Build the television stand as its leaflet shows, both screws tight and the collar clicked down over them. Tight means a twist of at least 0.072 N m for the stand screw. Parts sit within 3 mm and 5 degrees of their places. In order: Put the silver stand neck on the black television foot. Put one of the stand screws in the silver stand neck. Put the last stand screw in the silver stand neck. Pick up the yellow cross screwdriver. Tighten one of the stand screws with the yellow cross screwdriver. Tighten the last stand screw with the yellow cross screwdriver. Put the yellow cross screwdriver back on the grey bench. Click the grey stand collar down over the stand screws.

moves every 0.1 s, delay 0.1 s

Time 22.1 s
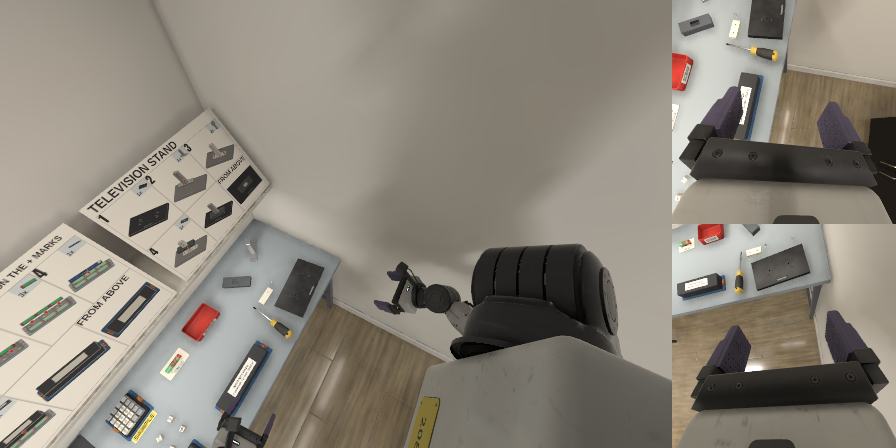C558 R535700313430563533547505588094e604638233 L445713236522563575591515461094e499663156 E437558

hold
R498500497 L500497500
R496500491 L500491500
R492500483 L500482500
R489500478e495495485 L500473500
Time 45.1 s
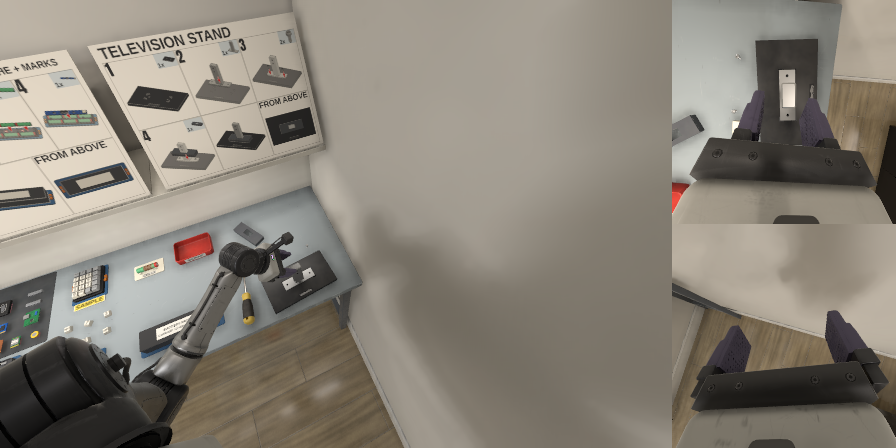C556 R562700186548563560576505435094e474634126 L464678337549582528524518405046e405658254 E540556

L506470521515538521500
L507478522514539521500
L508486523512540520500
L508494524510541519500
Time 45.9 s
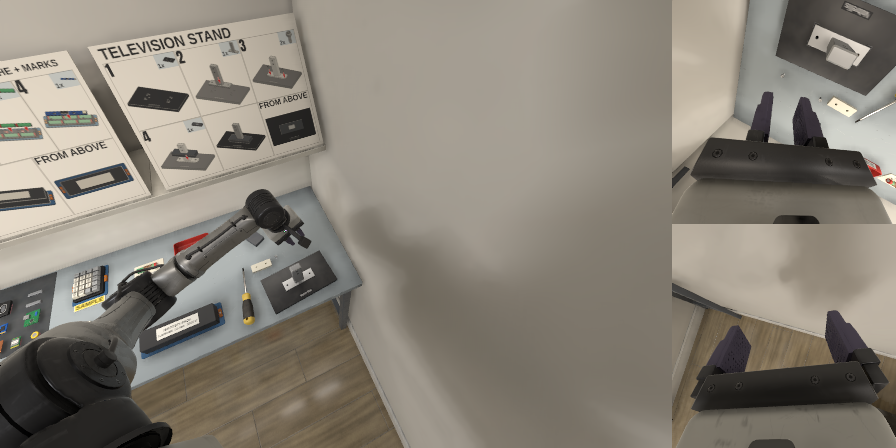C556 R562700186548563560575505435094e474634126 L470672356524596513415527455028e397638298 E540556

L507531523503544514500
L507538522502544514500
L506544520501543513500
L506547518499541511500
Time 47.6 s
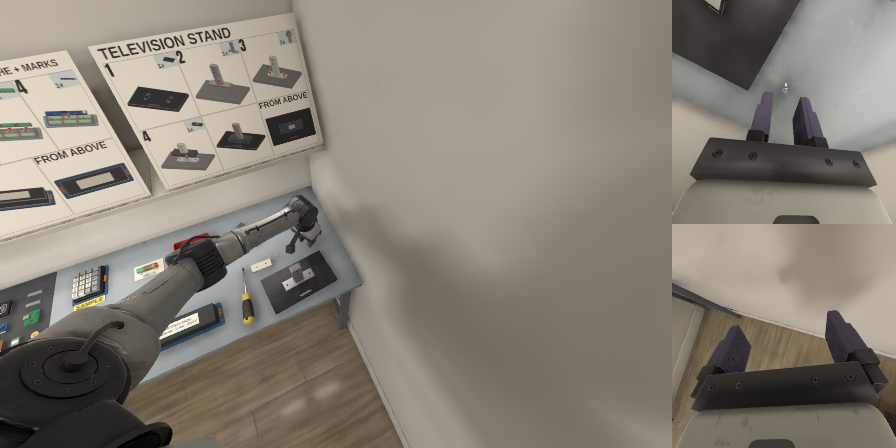C556 R562700186548563560575505435094e474634126 L474707371500600500418500557028e423635313 E540556

L500514500
L499508500
hold
hold
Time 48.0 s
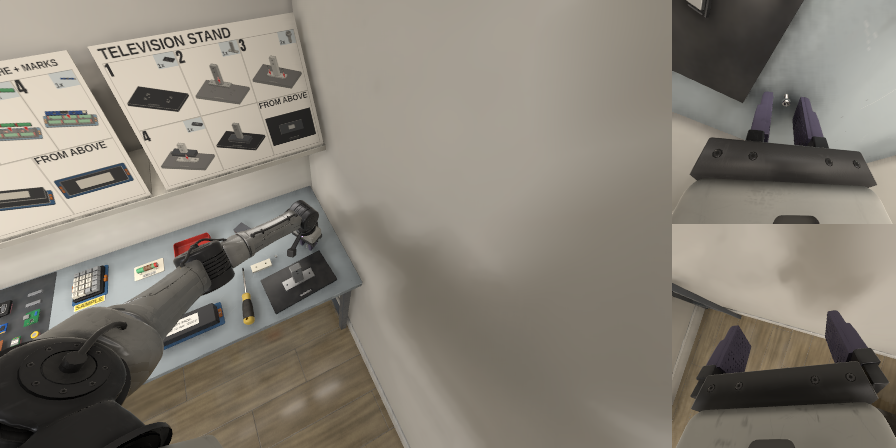C556 R562700186548563560575505435094e474634126 L474713371500600500418500557028e426636312 E540556

L500500500500500500472
hold
hold
hold
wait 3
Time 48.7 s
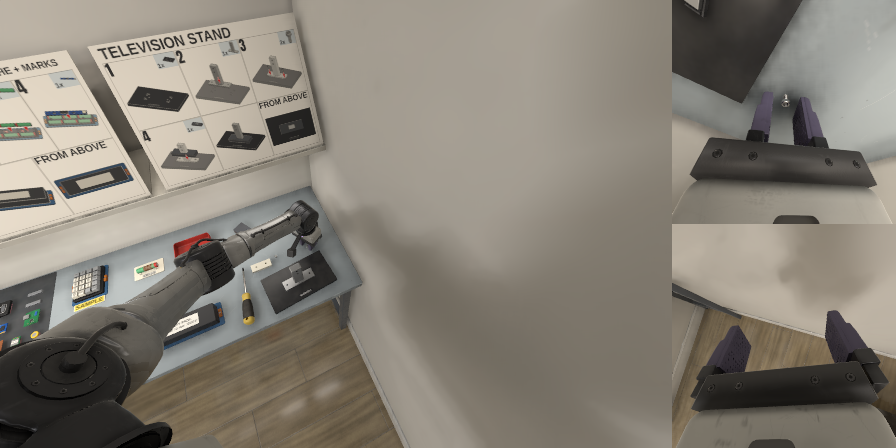C556 R562700186548563560575505435094e474634126 L474713371500600500418500557025e426636312 E540556

hold
hold
hold
hold
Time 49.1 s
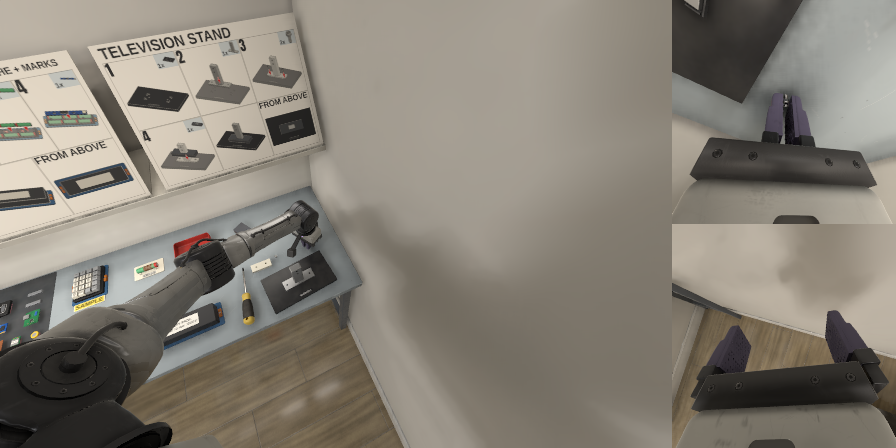C556 R562700186548563560575505435094e474634126 L474713371500600500418500557008e426636312 E540556

hold
L500497500
L500492499
L501484496500502500500
L503477492500504500500
L505471484500506500500
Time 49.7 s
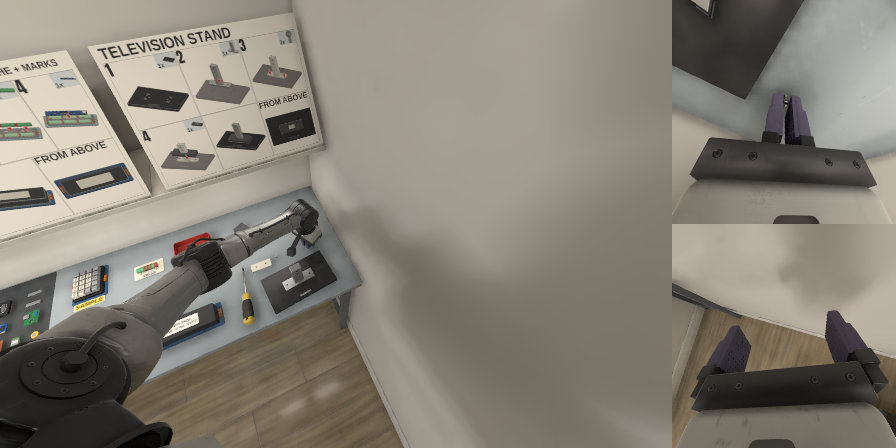C556 R562700186548563560575505435094e474634126 L475708370500600500419500558008e422635313 E540556

L508469475500509500500
L510473465500513500500
L512481459499515500500
L514494455499516500500
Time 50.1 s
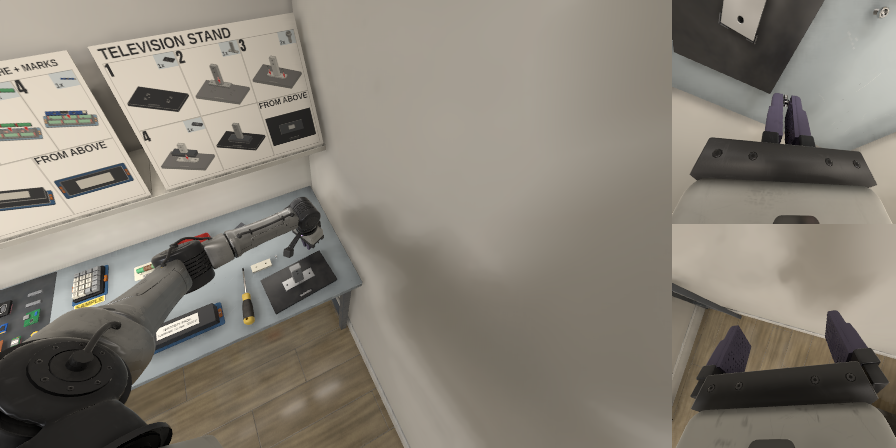C556 R562700186548563560576505435094e474634126 L478697359500600501428499569008e413634311 E540556

L514505456499516500500
L513513461499514500500
L510516469500511500500
L507515479500508500500
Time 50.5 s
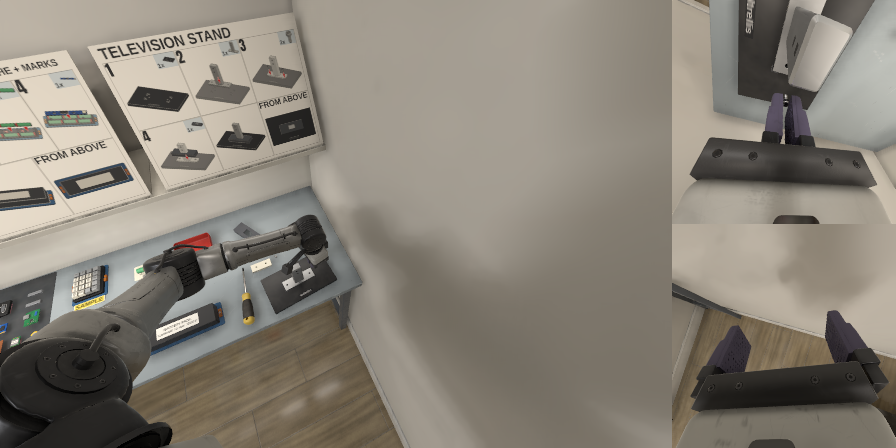C556 R562700186548563560575505435094e474634126 L483699342500600500444500583008e411637307 E540556

L504512488500505500500
L502506495
L500502498500501500500
L500500500
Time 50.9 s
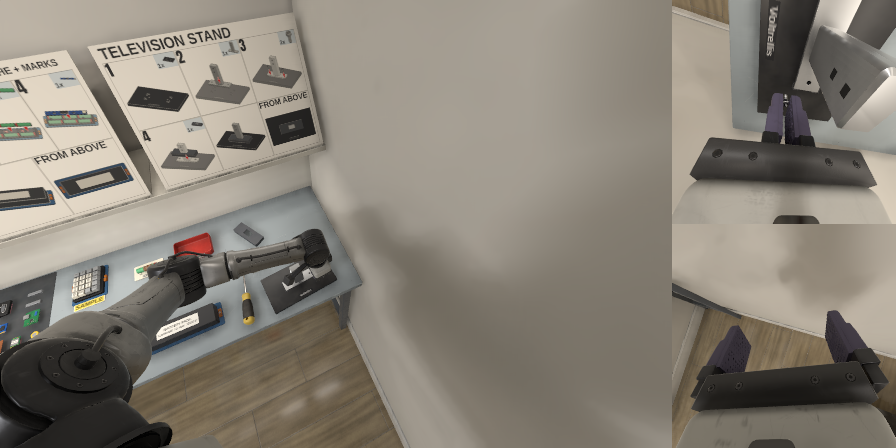C556 R562700186548563560575505435094e474634126 L485703338500600500449500586008e412639306 E540556

hold
L500500501
L498502502
L494504505
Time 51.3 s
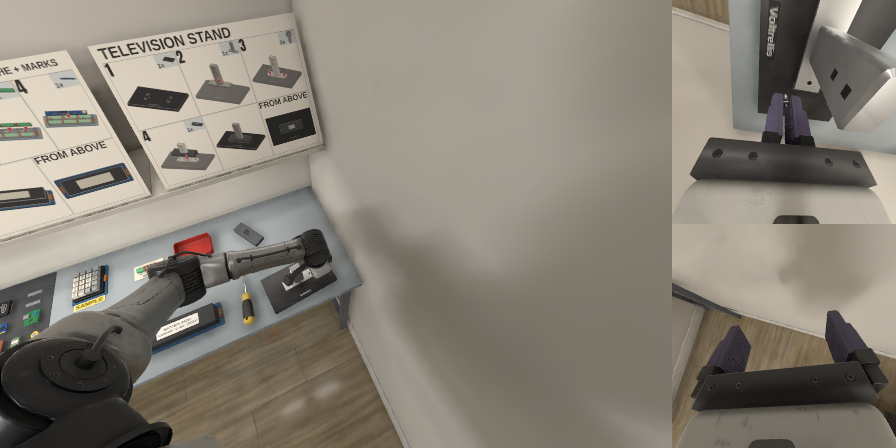C556 R562700186548563560575505435094e474634126 L485703338500600500449500586008e412639306 E540556

L490508510
L487510513
L488509511
L492506507
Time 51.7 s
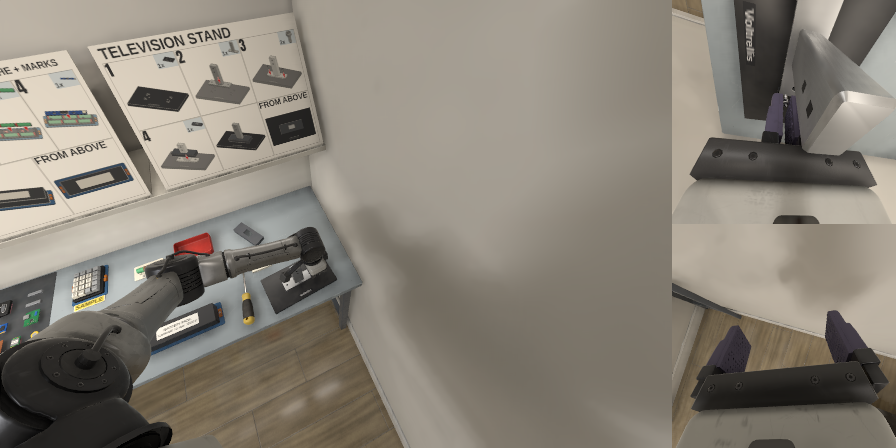C556 R562700186548563560575505435094e474634126 L480707342500600500449500586008e410638306 E540556

L496503504
hold
hold
hold
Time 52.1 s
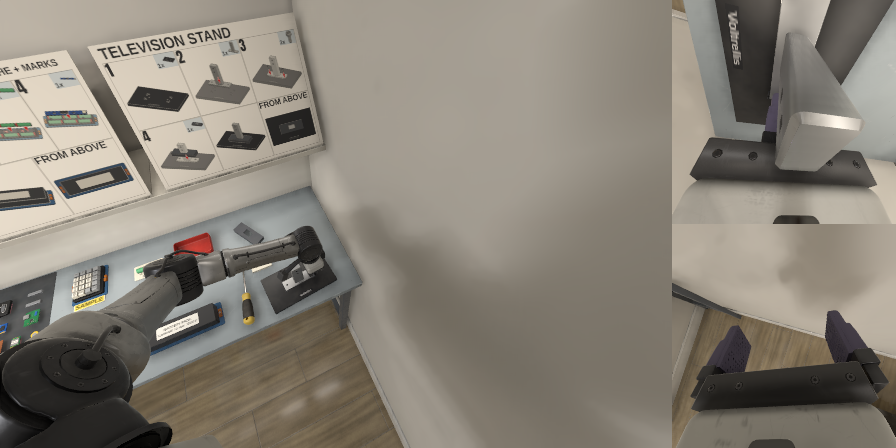C556 R562700186548563560575505435094e474634126 L479707343500600500449500586008e410638306 E540556

L500500499499500500500
L500502499
L500503499
L500505499
L499505499
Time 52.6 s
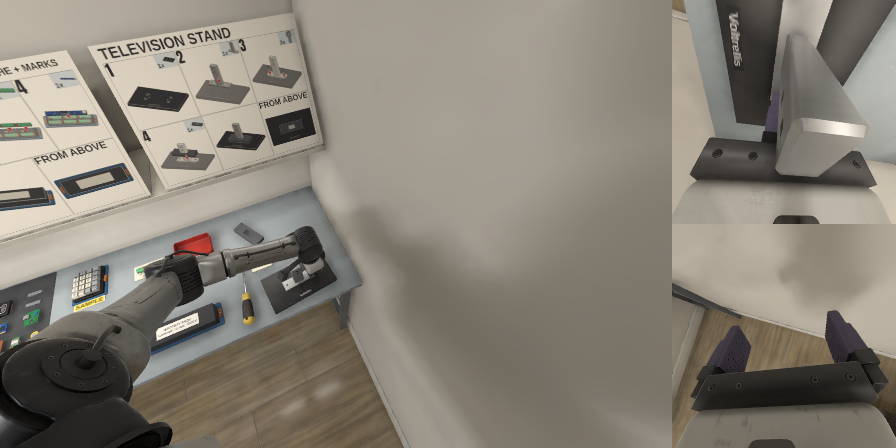C556 R562700186548563560575505435094e474634126 L479708343500600499449501586008e411638306 E540556

L499505500
L500504500
hold
hold
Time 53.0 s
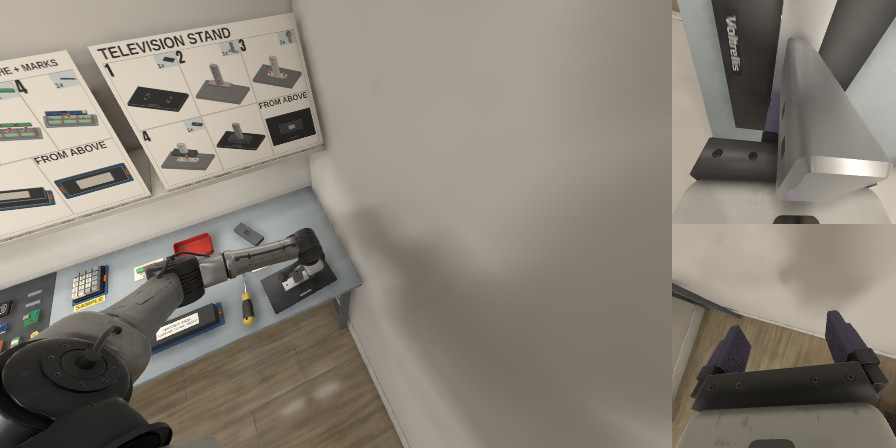C556 R562700186548563560575505435094e474634126 L479710343500600499449500586008e411639305 E540556

hold
L500500500500500500514
L500500500500500500512
hold
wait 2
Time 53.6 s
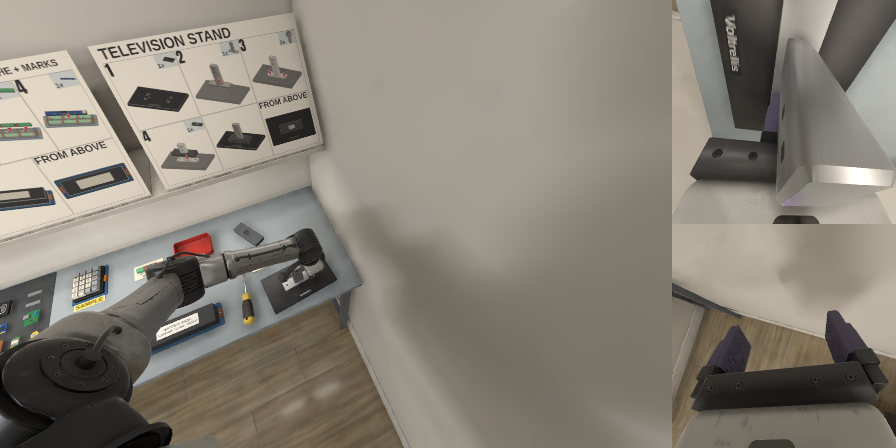C556 R562700186548563560575505435094e474634126 L479710343500600500449500586018e411639305 E540556

hold
L500499500
L500495501
L501490501
L501483505500499500500
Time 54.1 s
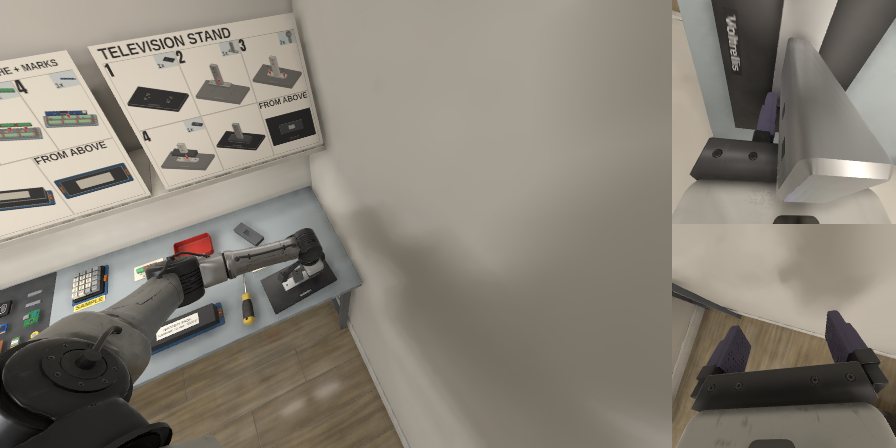C556 R562700186548563560575505435094e474634126 L479709343500600499449501586020e411638306 E540556

L501478509500497500508
L496477518500494500500
L488480526500490500500
L475488532500485500500
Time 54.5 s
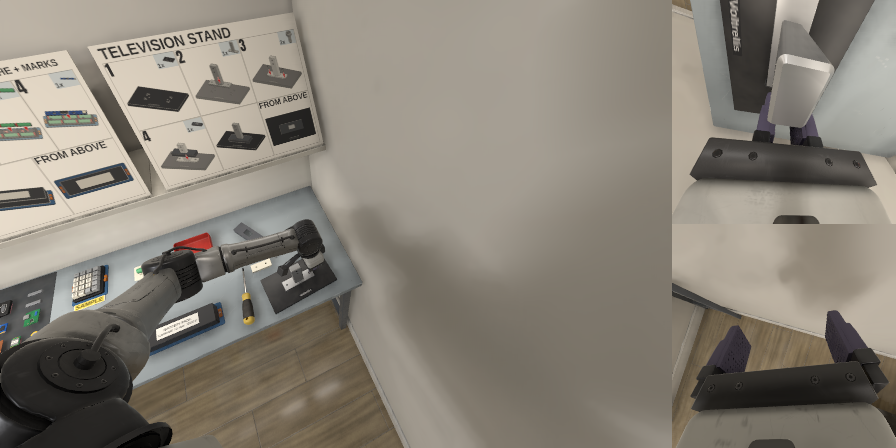C556 R562700186548563560575505435094e474634126 L478701348500600500444501583023e409635309 E540556

L464497532500482500500
L454505525500481500500
L450509518500481500500e475490498
L452511510500483500500
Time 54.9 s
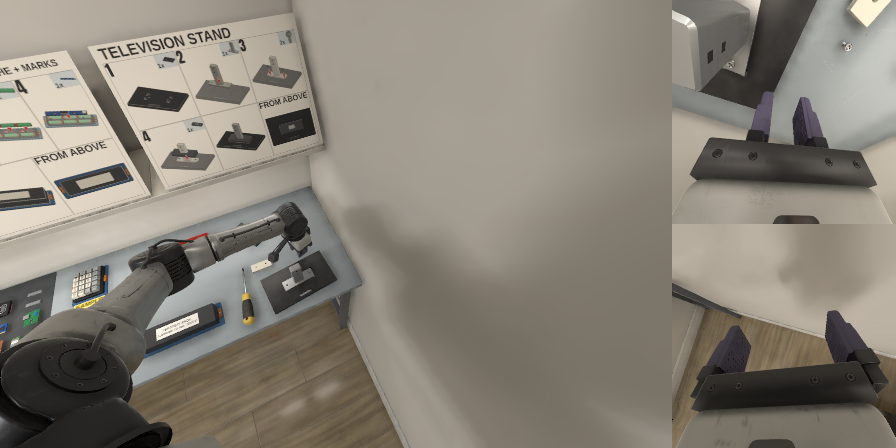C556 R562700186548563560576505435094e474634126 L463700359500600500425501567028e401631309 E540556

L459510504500485500500
L471508499500489500500
L481506498500493500500
L491503499
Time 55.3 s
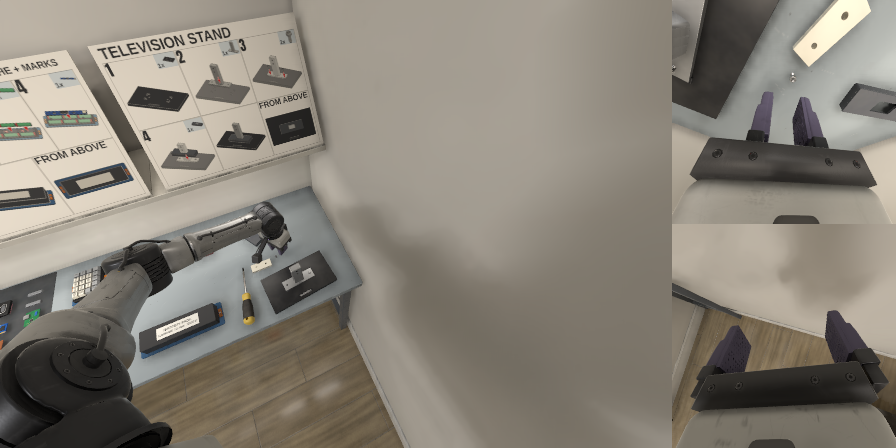C556 R562700186548563560576505435094e474634126 L448704361501600499414501551028e394629306 E540556

L497501499500499501500
hold
L501500500500500500500
L501501500
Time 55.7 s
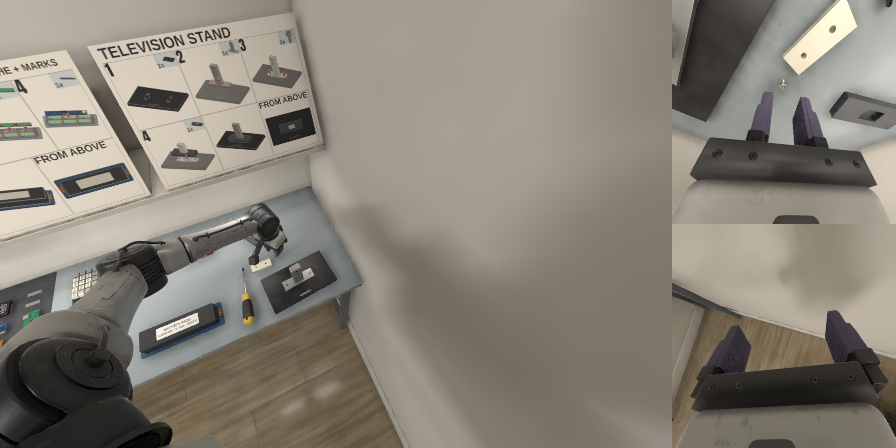C556 R562700186548563560575505435094e474634126 L446704361500600499413500549028e393629306 E540556

L501505500
L501510499
L502516499
L502519499
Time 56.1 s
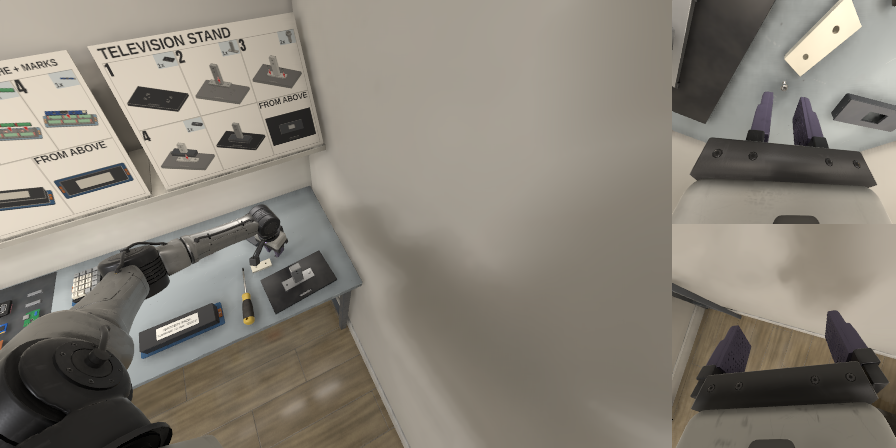C556 R562700186548563560575505435094e474634126 L447707361500600499413500549028e395631306 E540556

L501516499
L500511499
L500505500501500500500
hold
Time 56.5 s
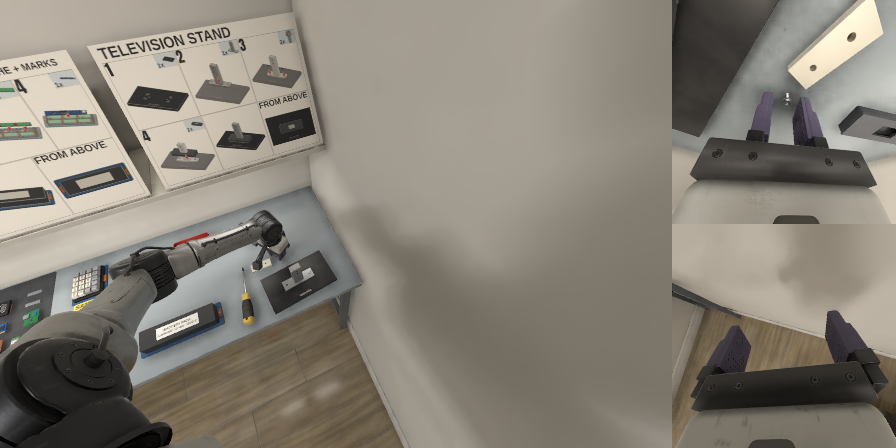C556 R562700186548563560575505435094e474634126 L447713360500600499413501549028e398633305 E540556

L500500500
L500500500500500500472
hold
hold
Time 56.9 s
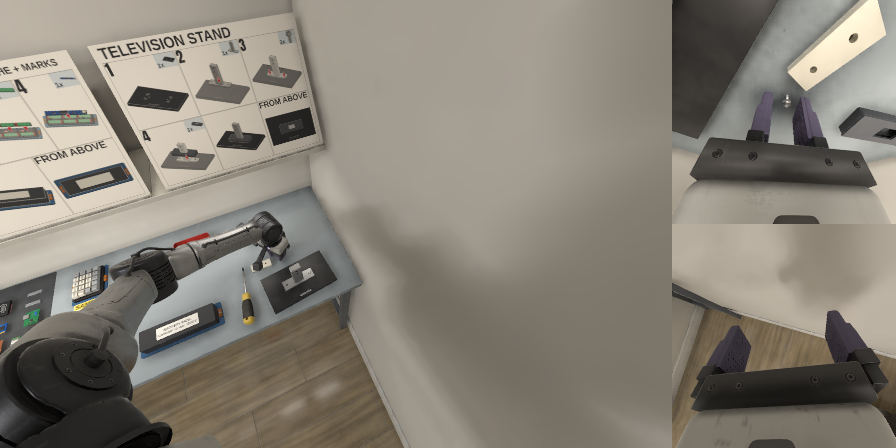C556 R562700186548563560575505435094e474634126 L447713360500600500413500549025e398633305 E540556

hold
hold
hold
hold
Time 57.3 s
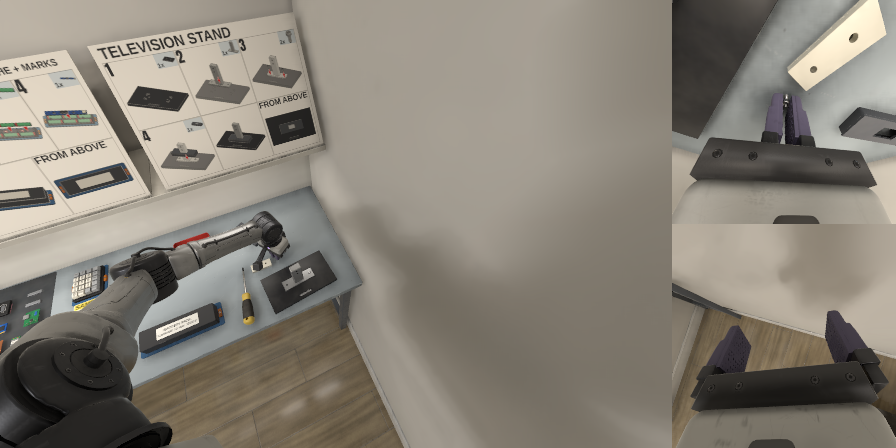C556 R562700186548563560575505435094e474634126 L447713360500600500413500549008e398633305 E540556

hold
L500496500
L500492500500499500500
L499487499500494500500
L500484496500487500500
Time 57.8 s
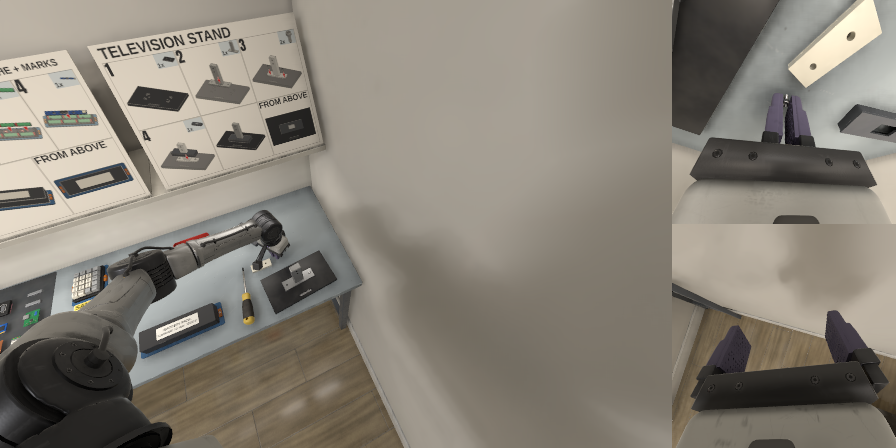C556 R562700186548563560575505435094e474634126 L447710360500600500412500547008e396632305 E540556

L500483493500477500500
L501483491499469500500
L502486488499462500500
L502488486500457500500
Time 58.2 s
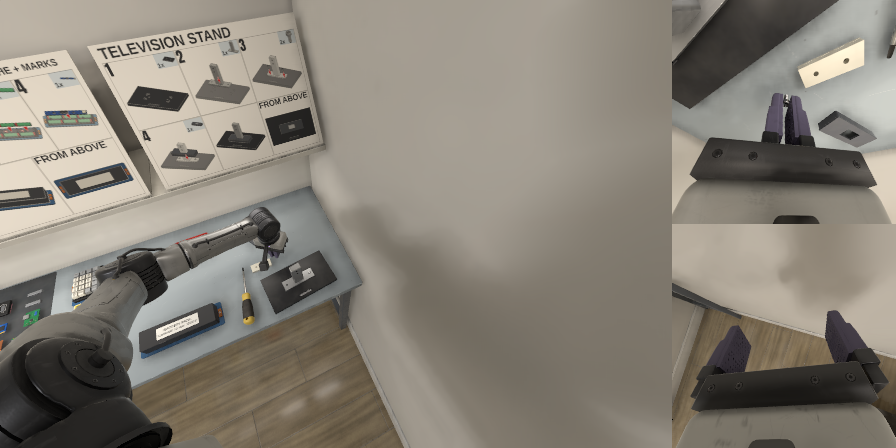C556 R562700186548563560575505435094e474634126 L448703357500600500400500507008e392632302 E540556

L502491484500455500500
L502493483500454500500
L502494483500454500500
L502496483500454500500
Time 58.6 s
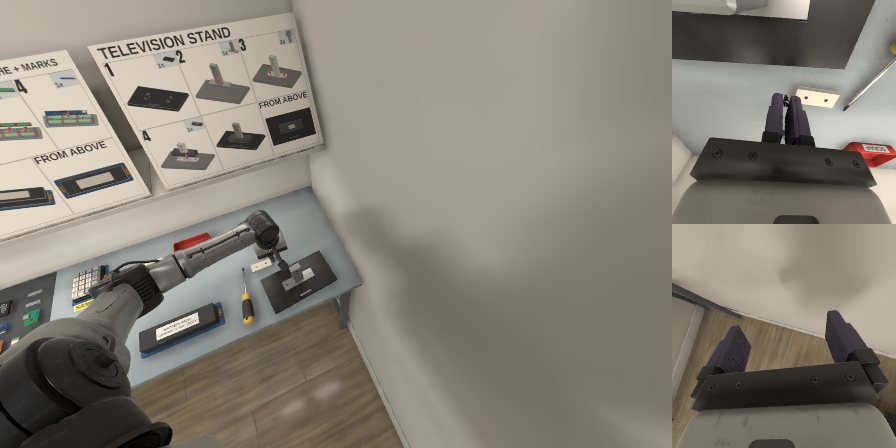C556 R562700186548563560575505435094e474634126 L448700350500600500416500446008e390636295 E540556

L502498483499454500500
L503500483499454500500
L503501483500454500500e507517476
L502503483500454500500
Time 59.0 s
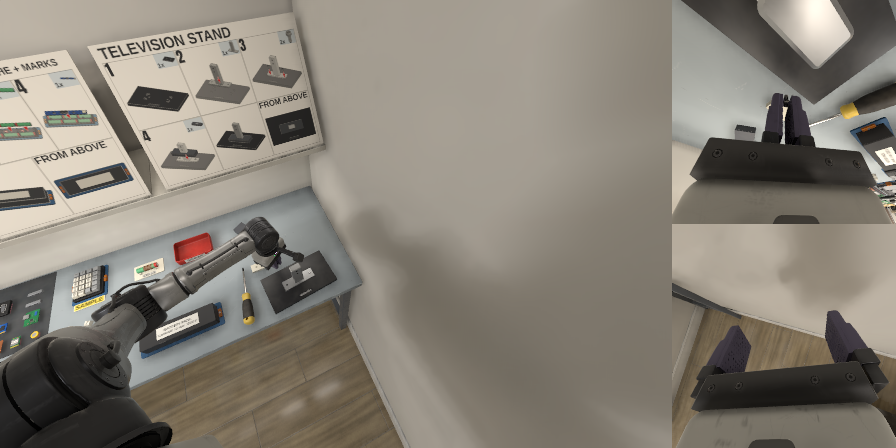C556 R562700186548563560575505435094e474634126 L449699343500600500466500406008e392644285 E540556

L501504484500454500500
L502506485500455500500
L502507487500460500500
L502506490500467501500
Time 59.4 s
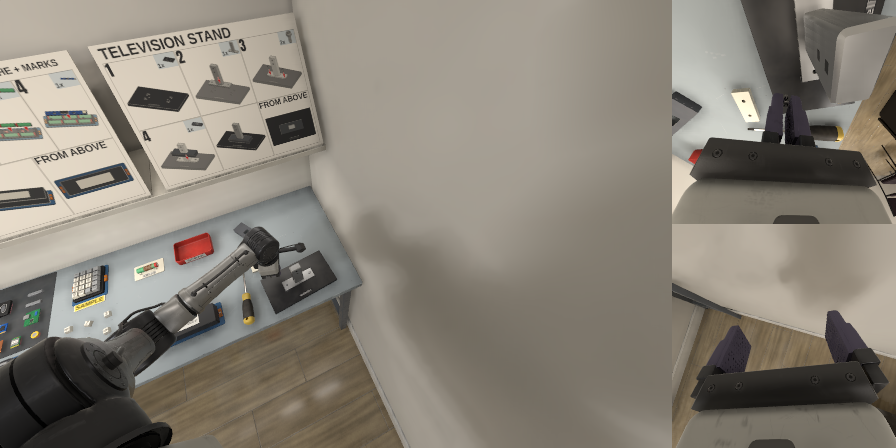C556 R562700186548563560575505435094e474634126 L450701337501600500528500404008e398652273 E540556

L501504494500476501500e510509487
L501503496500485500500
L499502498500493500500
L500501499
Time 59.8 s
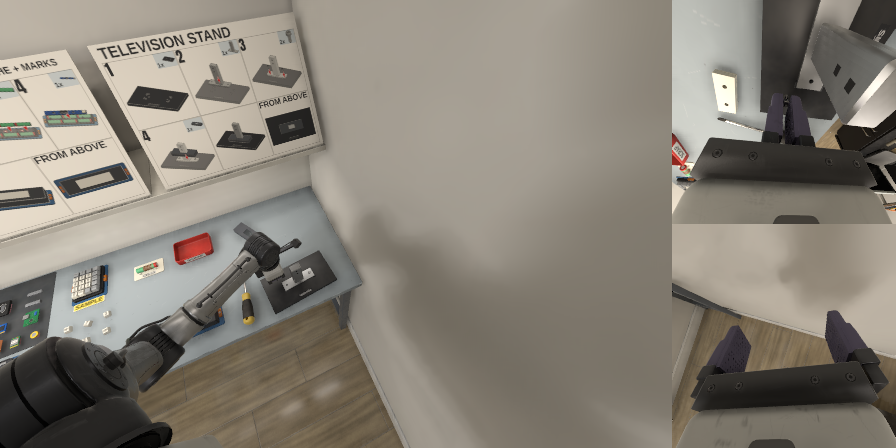C556 R562700186548563560575505435094e474634126 L450702335501600500550500414008e401654270 E540556

L500500500
hold
L500500500
L503502498
L506505495e510505492
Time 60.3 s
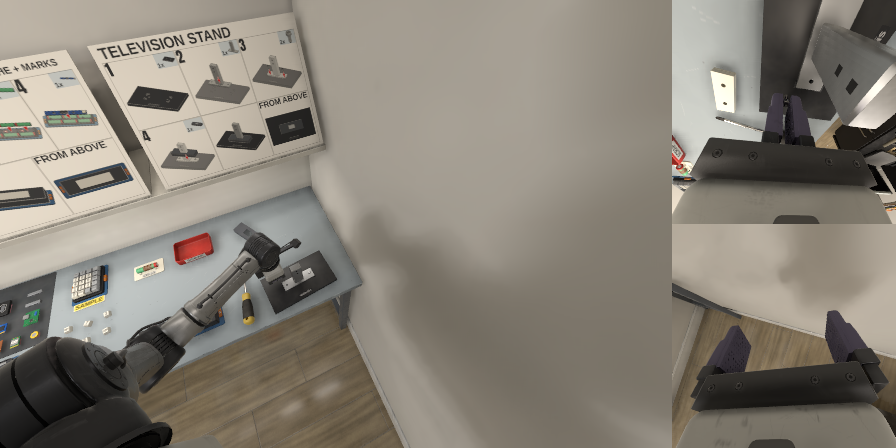C556 R562700186548563560575505435094e474634126 L450703335500600500551500414008e402654269 E540556

L511508490e517509486
L514510487e517509485
L513509489e514507488
L509506493e512505491
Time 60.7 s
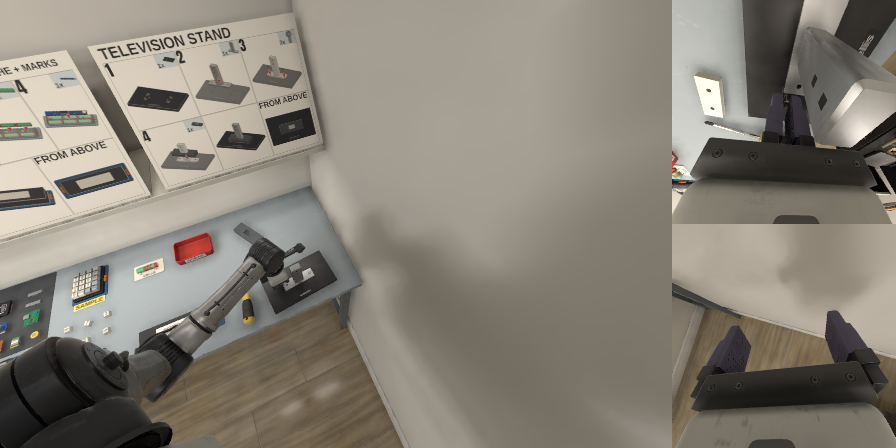C556 R562700186548563560575504435094e474634126 L454706331500600500551500414008e407657265 E540556

L504503497e507503494
hold
L500500500
hold
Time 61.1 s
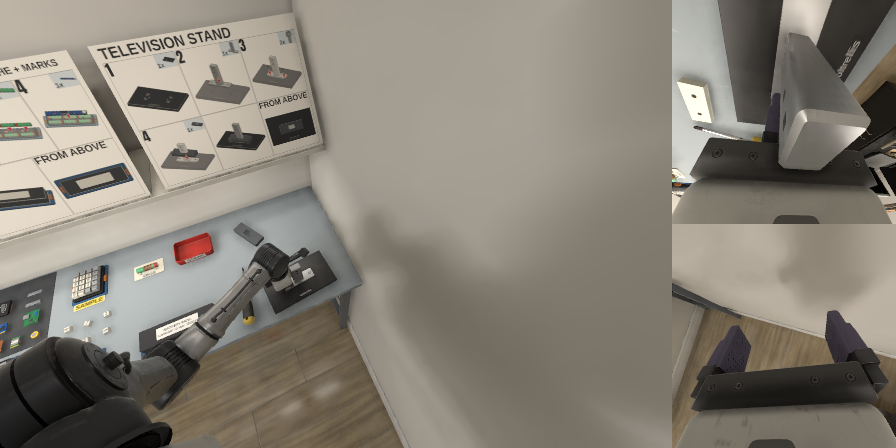C556 R562700186548563560575505435094e474634126 L456707329500600500551500414008e410658262 E540556

hold
L501502500
L501504500
L500505500
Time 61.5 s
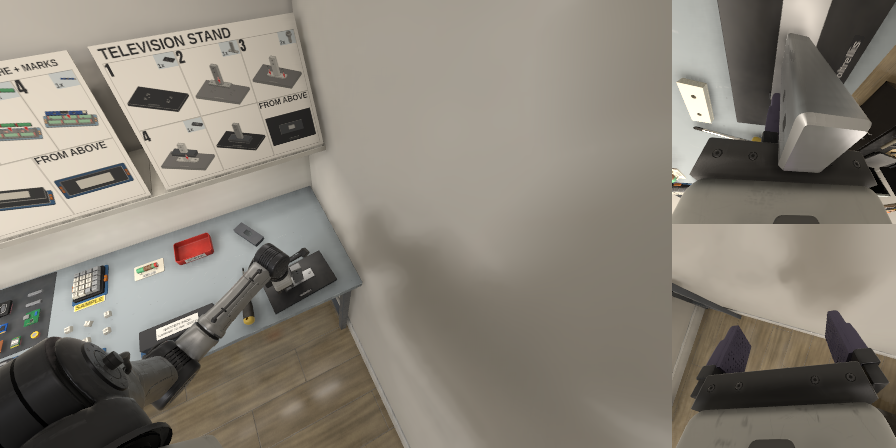C556 R562700186548563560575505435094e474634126 L457708329500600500551500414008e410659262 E540556

L500505499
L500505500
L500504500
L500502500
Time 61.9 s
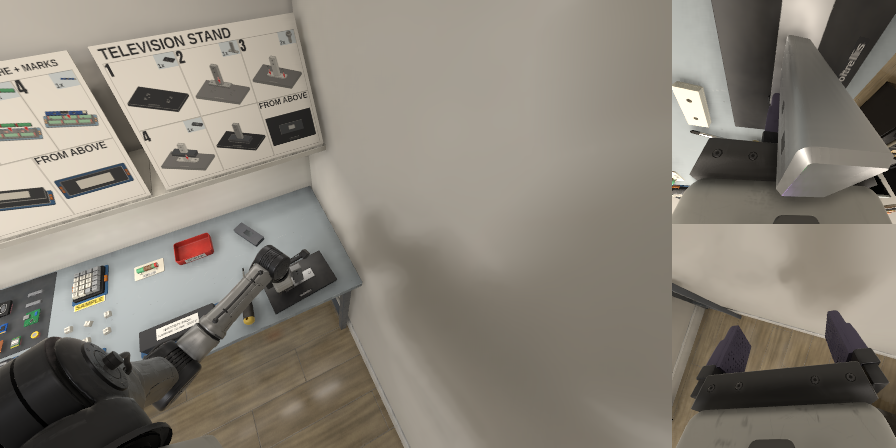C556 R562700186548563560575505435094e474634126 L457710329501600500551500414008e411659262 E540556

hold
hold
L500500500500500501514
L500500500500500501512
L500500500500500500500
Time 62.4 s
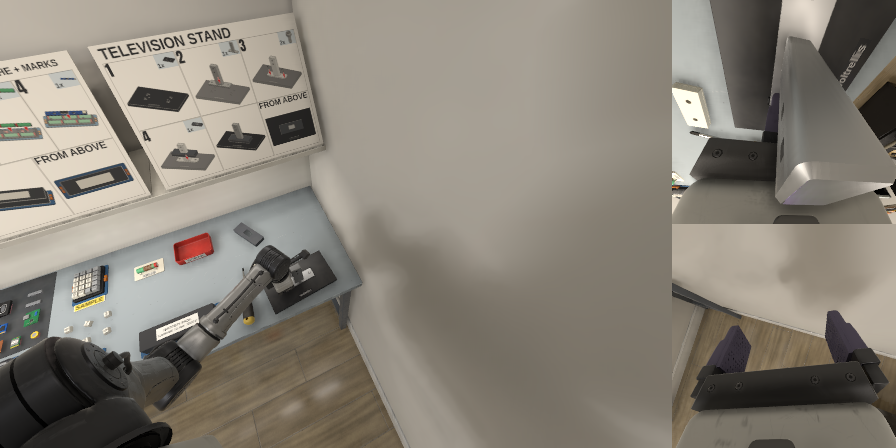C556 R562700186548563560575505435094e474634126 L457710329499600500551500414012e411659262 E540556

hold
hold
L500497500
L500493500
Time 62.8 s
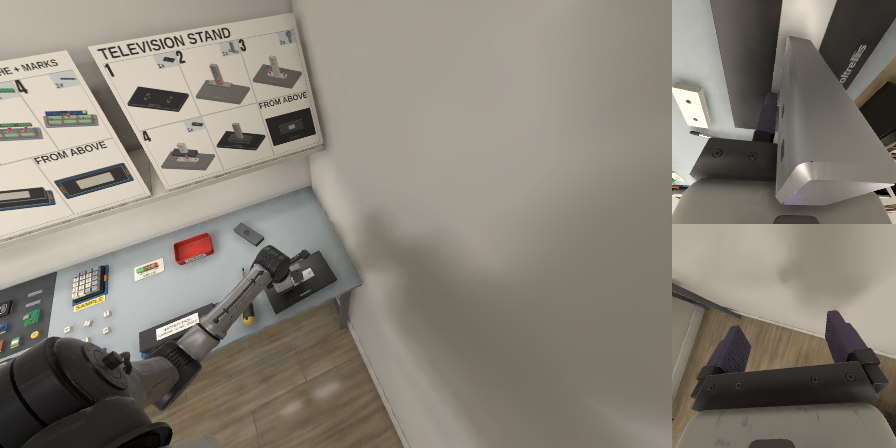C556 R562700186548563560575505435094e474634126 L457710329500600500551500414020e411659262 E540556

L498487499
L497483498
L495481497
L495481497
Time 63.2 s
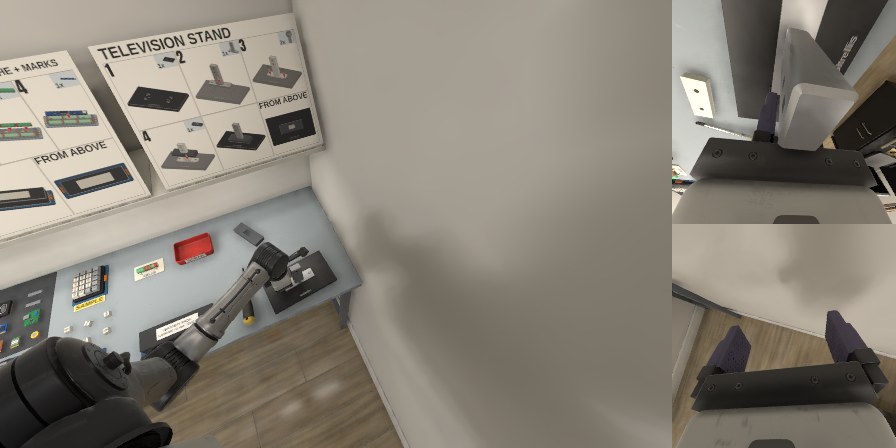C556 R562700186548563560575505435094e474634126 L455704329500600500551500414020e409658261 E540556

L495485497
L496490498
L498495498
hold
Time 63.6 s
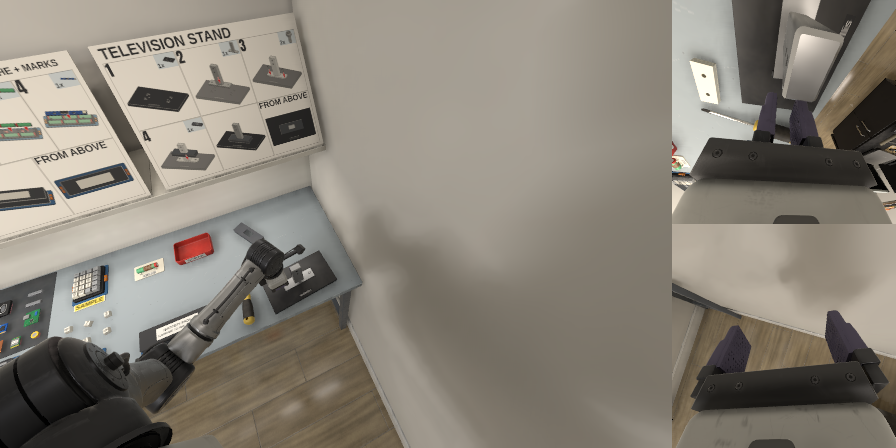C556 R562700186548563560575505435094e474634126 L454699328500600500551500414020e407658261 E540556

L500500500
hold
Le497498502
R500495500e500495500 L500495500e497494502
R500486500e500487500 L500486500e498486501
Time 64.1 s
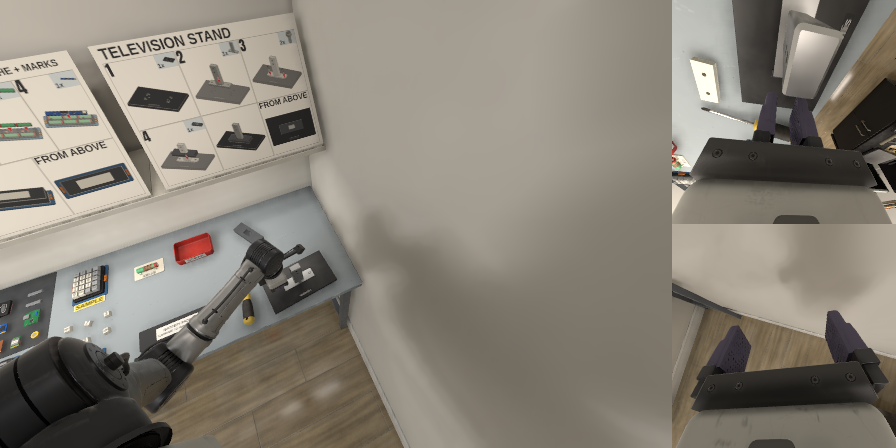C556 R562699186548563560576505435094e474633126 L454698328500600500551500414020e407657261 E540556

R500478500e499479500 L500478500e500480500
R500475500e499477501 L500475500e500477500
R500477500e499478501 L500477500e500478500
R500482500e502480500 L500482500e500479500
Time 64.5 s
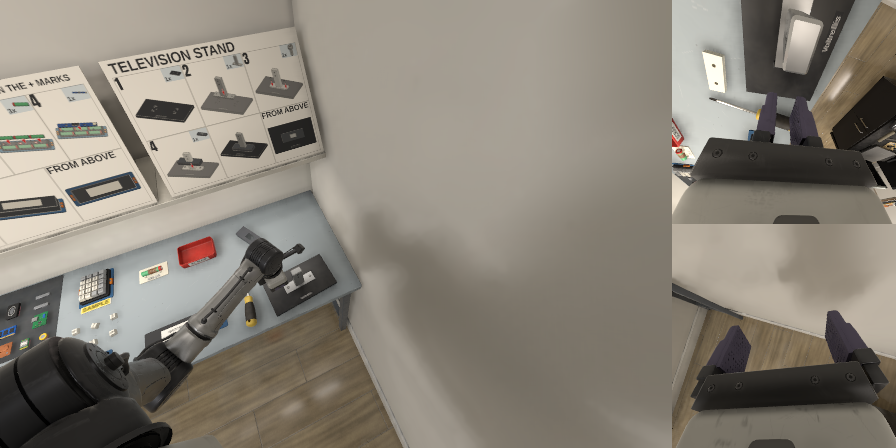C556 R561695183549563560575505434094e472630124 L453694325500600500550500414020e406654259 E540556

R500491500 L500491500
hold
hold
hold
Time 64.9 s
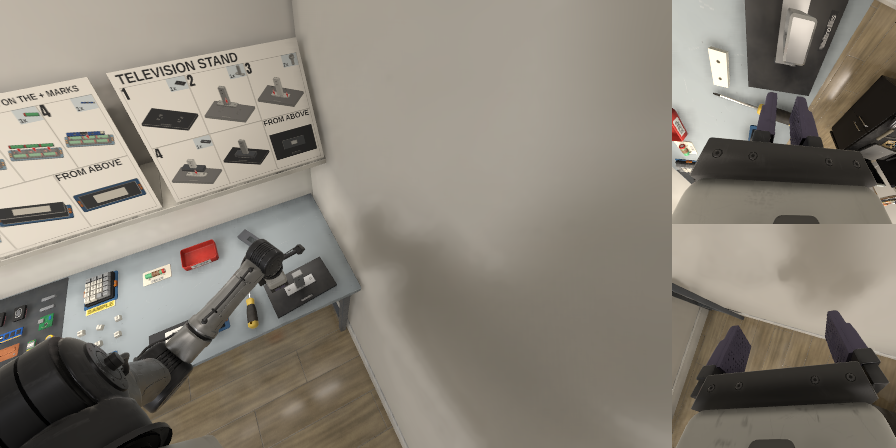C556 R561699187548563560576505435094e473634128 L453698329500600500551500414020e405657262 E540556

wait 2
B498501506
B494503518
B489505533
B484508547
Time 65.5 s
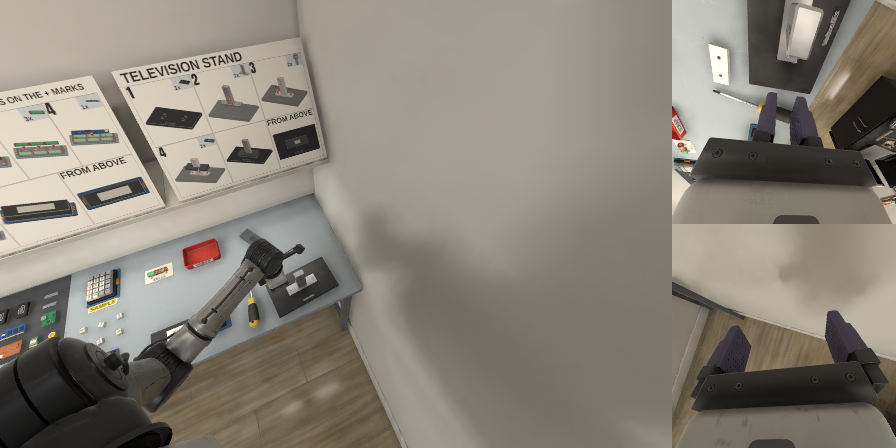C556 R561699189547563561577505436094e474634127 L449698328500600500553500415020e401657259 E540556

B481510559
B478513569
B477515575
B476517578
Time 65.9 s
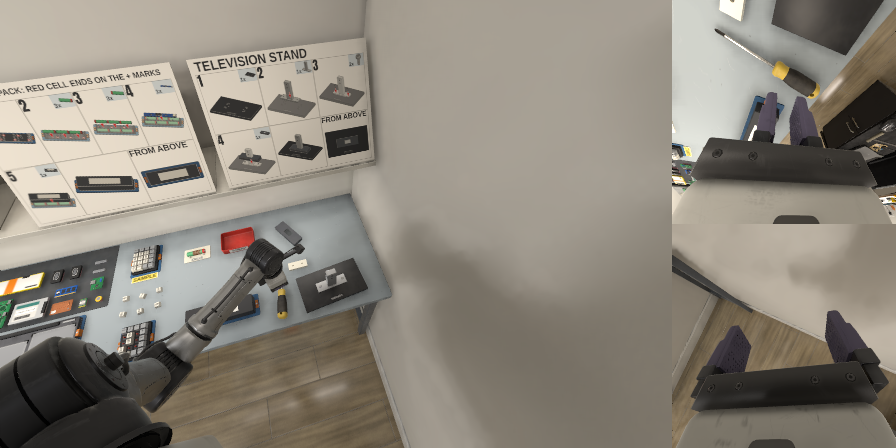C556 R561700189545563563579504439094e476634125 L445699325500600500555500417020e398658254 E540556

B477518578
B479519576
B482519570
B485517562
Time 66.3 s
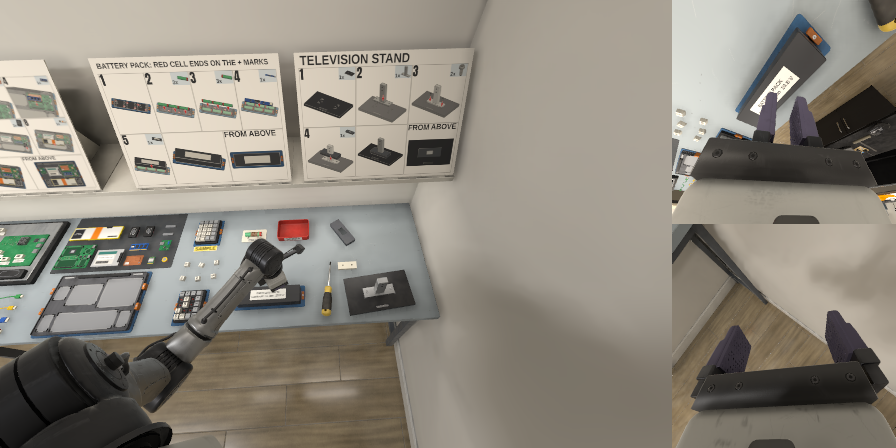C556 R562702193545564563579505439094e478636129 L446700328500600500555500417020e400659258 E540556

B488514551
B491511538
B495507524
hold
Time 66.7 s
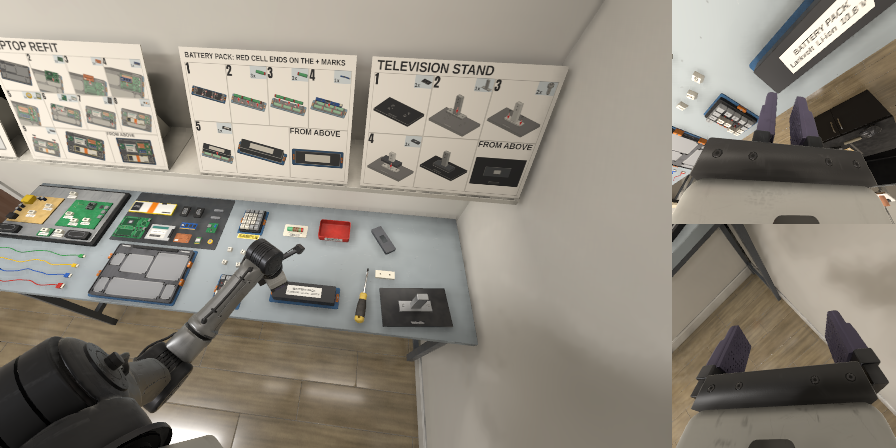C554 R561699192547564561577505436094e474633131 L449697331500600500553500415020e403656263 E540556

hold
hold
hold
hold
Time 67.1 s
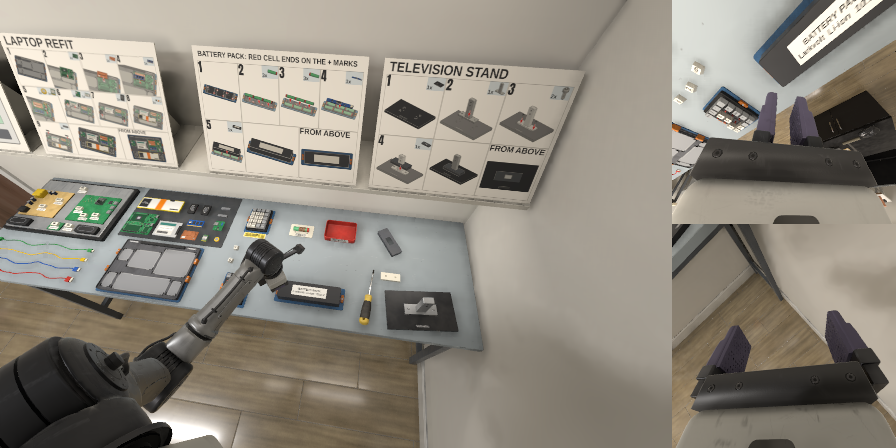C555 R563698188549563560575504434094e474633130 L457697331500600500550500413020e409656265 E540556

hold
hold
L504501499500505500500
L510502499500511500500
